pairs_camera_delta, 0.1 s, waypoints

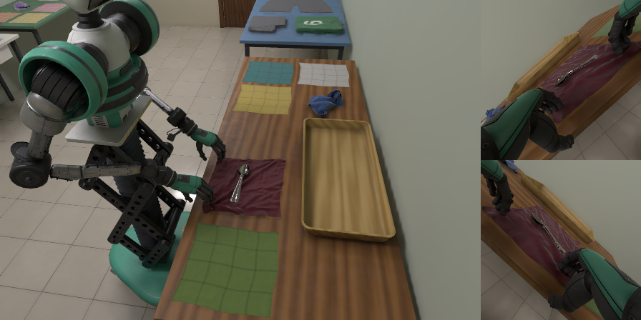R -148 137 1180, 25 72 65, 97 -20 -14, 54, tips 15 12 124, 21 81 125, 4 82 125, -13 82 122, -27 85 110. L -116 -7 1343, 23 77 59, -92 -3 39, 57, tips 15 -11 124, 21 -83 126, 4 -82 126, -13 -83 122, -28 -86 109. Base. Camera 1680, -3 -75 -66

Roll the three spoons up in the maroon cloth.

R: position x=+0 y=+9 z=+8 grip=+1 thumb thumb_x=+0 thumb_y=+0 thumb_z=+0 index index_x=+0 index_y=+0 index_z=+0 middle middle_x=+0 middle_y=+0 middle_z=+0 ring ring_x=+0 ring_y=+0 ring_z=+0 little little_x=+0 little_y=+0 little_z=+0 | L: position x=+0 y=+9 z=+8 rotation rx=+0.0 ry=+0.2 rz=+0.3 grip=+1 thumb thumb_x=+0 thumb_y=+0 thumb_z=+0 index index_x=+0 index_y=+1 index_z=+0 middle middle_x=+0 middle_y=+1 middle_z=+0 ring ring_x=+0 ring_y=+0 ring_z=+0 little little_x=+0 little_y=+0 little_z=+0 | base forward=+0 left=+0 turn_left=+0.0
